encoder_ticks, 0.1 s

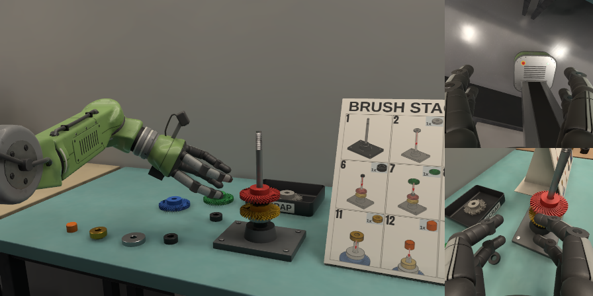R joints 5 3 39 55 90 100 -42, 558 -455 108, 10 -86 -50, -99 -12 0, 44, tips 18 -29 147, 18 30 147, -18 30 147, -18 -30 147. L joints -4 -60 95 84 105 164 -160, 346 177 166, 0 0 -100, 0 -100 0, 126, tips 18 74 147, 18 -74 147, -18 -74 147, -18 74 147. Torso joints 740. Base. Camera -233 -551 360, 97 11 -23, 11 -99 -4
2106,2078,2490,2672,3074,3186,1566,44,18,-29,147,18,30,147,-18,30,147,-18,-30,147,2000,1360,3126,3007,3248,3917,224,126,18,74,147,18,-74,147,-18,-74,147,-18,74,147,740,0,0,2048

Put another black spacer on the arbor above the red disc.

2088,2167,2417,2593,3088,3147,1639,38,18,-28,147,18,29,147,-18,29,147,-18,-29,147,2000,1358,3126,3007,3248,3917,224,126,18,74,147,18,-74,147,-18,-74,147,-18,74,147,740,0,0,2048
